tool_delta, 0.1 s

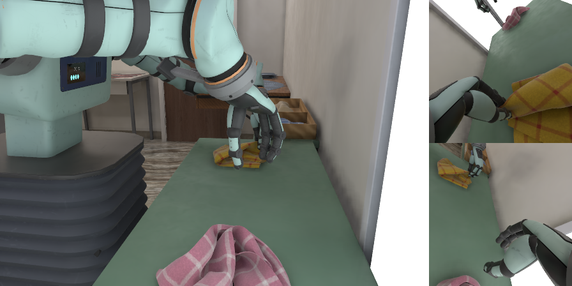R 53 154 439, -1 100 0, 80 1 60, 39, tips 13 14 105, 18 65 105, 4 65 105. L 118 255 818, 0 100 0, -37 0 93, 0, tips 13 -31 105, 19 -40 105, 3 -39 106. Base. Camera 297, 0 29 96, 100 1 0

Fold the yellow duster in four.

R500500500t500499500i500500500m500501500 L505497497501500504500t501487496i498506497m501505497 B500500500
